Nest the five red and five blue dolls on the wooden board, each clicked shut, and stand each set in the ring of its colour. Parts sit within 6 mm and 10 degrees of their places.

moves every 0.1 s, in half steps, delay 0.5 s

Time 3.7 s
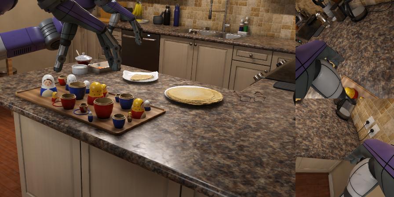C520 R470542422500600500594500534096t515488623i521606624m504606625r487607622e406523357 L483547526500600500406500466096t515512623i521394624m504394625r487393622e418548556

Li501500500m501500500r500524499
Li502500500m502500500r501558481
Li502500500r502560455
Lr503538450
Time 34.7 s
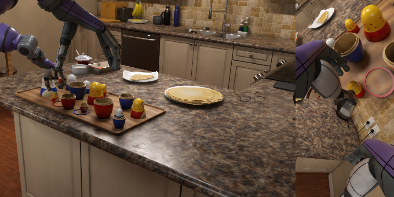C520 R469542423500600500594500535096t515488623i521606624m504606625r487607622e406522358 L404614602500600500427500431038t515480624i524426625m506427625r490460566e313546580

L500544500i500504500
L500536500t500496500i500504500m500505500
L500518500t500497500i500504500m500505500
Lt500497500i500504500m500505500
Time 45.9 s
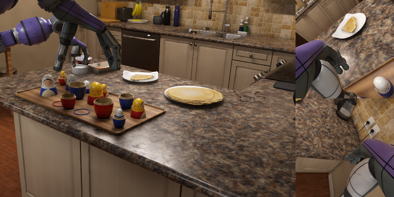C520 R469542423500600500594500535096t515488623i521606624m504606625r487607622e406522358 L426597642500600501437501423048t515485625i524422625m506422625r490460565e344565592

hold
hold
hold
hold
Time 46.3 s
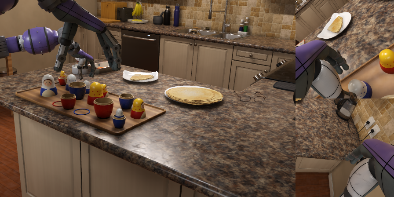C520 R469542423500600500594500535096t515488623i521606624m504606625r487607622e406522358 L434609636500600500434500425048t515485625i524422625m506422625r490460566e347569592

hold
L497500501
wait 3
L500510500t500494500i500505500m500505500
L500522500
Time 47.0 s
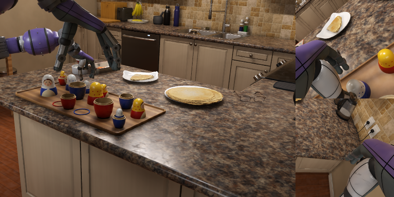C520 R469542423500600500594500535096t515488623i521606624m504606625r487607622e406522358 L434609636500600500434500425048t515485625i524422625m506422625r490460566e348570591

L500534500i500505500m500505500
L500538500t500495500i500505500m500505500
L500528500t500495500i500505500m500505500
L500514500t500495500i500505500m500505500
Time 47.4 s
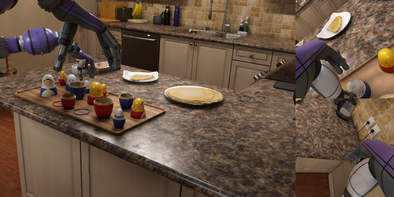C520 R469542423500600500594500535096t515488623i521606624m504606625r487607622e406522358 L434610636500600500434500425048t515485625i524422625m506422625r490460566e347570591

Lt500495500i500505500m500505500
L501502498t500499500i500503500m500505500
Lt500496499m500501500
L500502500t501490498i499504499m500503499r500500499
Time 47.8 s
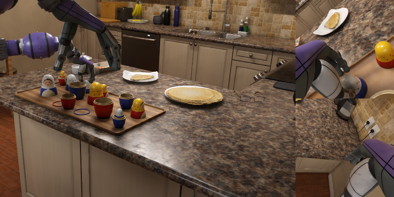C520 R469542423500600500594500535096t515488623i521606624m504606625r487607622e406522358 L434617636500600500434500425034t515478625i524429625m506429625r490460566e347571591

Lt501483495i499506498m500505497r500500497
Lt501482495i499508498m500507497
Lt501482495i499509497m500508497r500500497
Lt501486497i499508498m500507498r500500497
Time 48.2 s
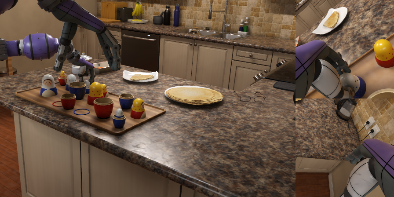C520 R469542423500600500594500535096t515488623i521606624m504606625r487607622e406522358 L434618636500600500434500425028t515476625i524433626m506433626r490460566e347571591

Lt501488497i499507498m500505498
L500502500r500499497
Lr500499497
hold
Lr500499498
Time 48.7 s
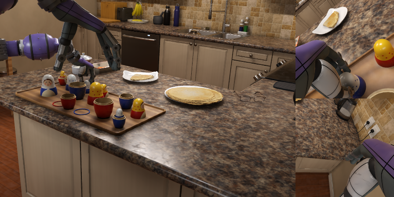C520 R469542423500600500594500535096t515488623i521606624m504606625r487607622e406522358 L434618636500600500434500425025t515473624i524432625m506433625r490459562e347571591

Lr500499498
L500490500t502485496i499508498m500506498
L500468500t502484496i499509498m500507498r500499499
L504438493501502498500t501488497i499507499m500505499
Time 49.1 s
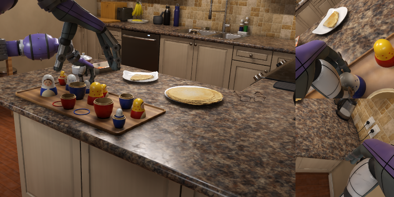C520 R469542423500600500594500535096t515488623i521606624m504606625r487607622e406522358 L434618636500600500434500425026t515474624i524433625m506433625r490459558e347571591

L510410482500504500500
L518404464500506500500
L528416438500510500500
L536438419500512500500t502486497i499508498m499507498
L542464408500514500500t502487497m500506498e529498501
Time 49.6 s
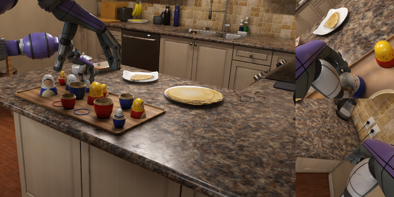C520 R469542423500600500594500535096t515488623i521606624m504606625r487607622e406522358 L434615636500600500434500425026t515474624i524433625m506433625r490457556e347571591

L548482402500514500500t502485497m500507498
L550486396499516502500t501484496i499509498
L547486399497516501500t501483495m500507497
L547486397498516499500t501485496i499508498
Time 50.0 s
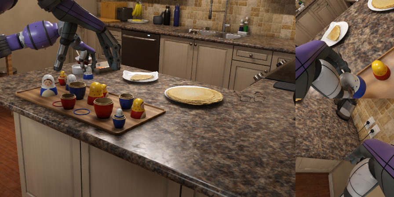C520 R469542423500600500594500535096t515488623i521606624m504606625r487607622e406522358 L438596627500600500430500428026t515474624i524432626m506433625r490457556e350568592

L547486399500514500500t501484495i498509497
L546486401500514500500t501486497m499506498
L547486397498516499500t501487497i499507498e569498482
L547488399498516499500t501485496i499508498
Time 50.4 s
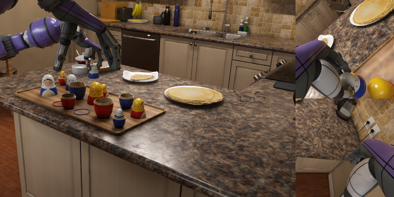C520 R469542423500600500594500535096t515488623i521606624m504606625r487607622e406522358 L448590606500600500423500436026t516474625i524433626m506433625r490457556e358569592

L546494401500516500500t501483496m500506498
L547498399500516500500t501482495i499509498m500507498
L547504399500516500500t501483495
L547510397500516500500
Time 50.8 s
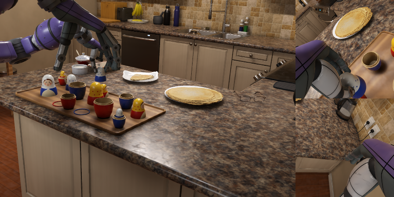C520 R469542423500600500594500535096t515488623i521606624m504606625r487607622e406522358 L458587584500600500416500445025t516474625i524433625m506433625r490457556e372572589

L545522403498514499500
L539540418498512499500e542514465
L528548438500510500500
L517542461
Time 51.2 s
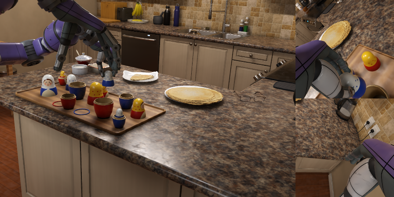C520 R469542423500600500594500535096t515488623i521606624m504606625r487607622e406522358 L468585562500600500410500456025t515473625i524433625m506433625r490457556e387572583

L509532480498502499500
L504514493
hold
hold
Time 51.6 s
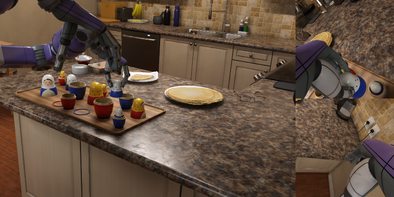C520 R469542423500600500594500535096t515488623i521606624m504606625r487607622e406522358 L478590541500600500406500466025t515473624i524432626m506433625r490457556e400575574

hold
hold
L499512502
L497526501
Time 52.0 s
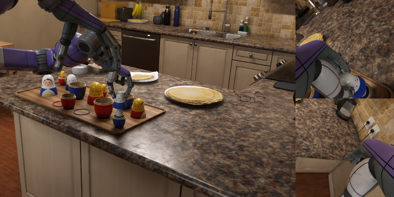C520 R469542423500600500594500535096t515488623i521606624m504606625r487607622e406522358 L481597535500600499405500468025t515473624i524433626m506433625r490457556e403578572

L498538499
L500542500
L500534500
L499524502502500501500
hold
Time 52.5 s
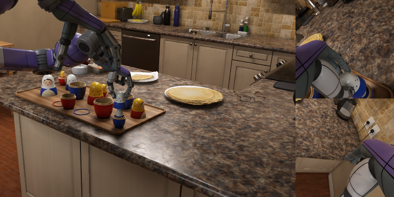C520 R469542423500600500594500535096t515488623i521606624m504606625r487607622e406522358 L481598535500600499405500468025t515473624i524432626m506433625r490457556e402578572

L500504500
hold
hold
L500504500
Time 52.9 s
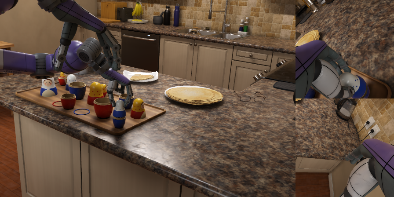C520 R469542423500600500594500535096t515488623i521606624m504606625r487607622e406522358 L480606535500600499405500468025t515473624i524432626m506433625r490457556e400582572

L500508500
L500510500
L500512500
hold
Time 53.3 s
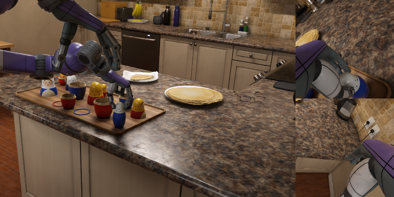C520 R469542423500600500594500535096t515488623i521606624m504606625r487607622e406522358 L480607536500600500405500468025t515473624i524433626m506433625r490457556e400583572

hold
L500502500
L500494500
L501478504
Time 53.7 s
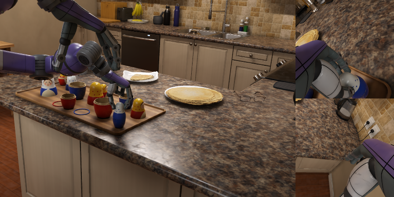C520 R469542423500600500594500535096t515488623i521606624m504606625r487607622e406522358 L480608535500600500405500468025t515473624i524433626m506433625r490457556e400583572

L501460511
L502448528
L504446547500498500500
L507448571500496500500t502484496i498510497m500508497e485464522
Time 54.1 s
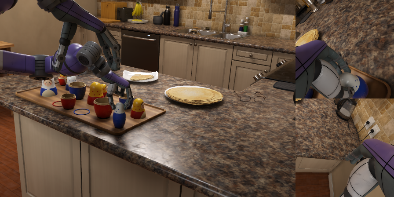C520 R469542423500600500594500535096t515488623i521606624m504606625r487607622e406522358 L480608536500600500405500468025t515474624i524433626m506433625r490457556e400584572

L509452591500496500500
L510456600500496500500
L509462604500494500500
L510474602501494498500
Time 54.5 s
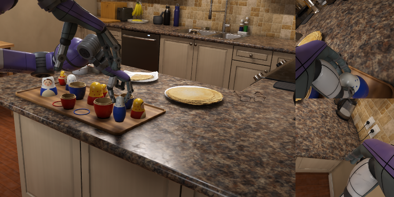C520 R469542423500600500594500535096t515488623i521606624m504606625r487607622e406522358 L481601538500600500405500468025t515473624i525433626m506433625r490457556e400580573

L510484602501494498500
L508498588
L506510573500496500500
L505522552
